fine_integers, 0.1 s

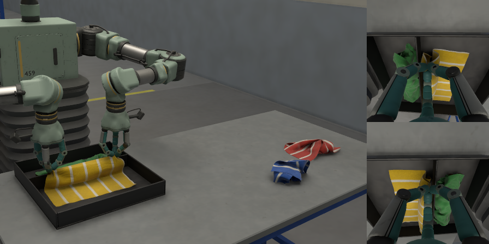R 446 -111 81, -6 0 -100, -87 50 5, 1, tips 0 -5 146, 6 8 146, -9 5 144. L 450 104 80, -6 0 -100, 86 51 -5, 2, tips 0 6 146, 6 -6 146, -10 -7 144. Base. Camera 1595 -488 655, -75 57 -34, 59 81 4
44589,-11116,8070,15510,-26736,-506,99,0,-490,14593,617,782,14571,-923,526,14400,45029,10386,7993,-15356,-26777,451,175,0,626,14603,591,-628,14626,-966,-666,14384,0,0,0

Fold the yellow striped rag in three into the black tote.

46668,-11129,7137,15318,-26404,-876,2525,0,1901,12973,-2133,-1230,12058,1619,-957,12360,47203,10457,7063,-15136,-26385,930,2496,0,-1839,12941,-2271,1305,11988,1556,872,12408,4,-7,-2
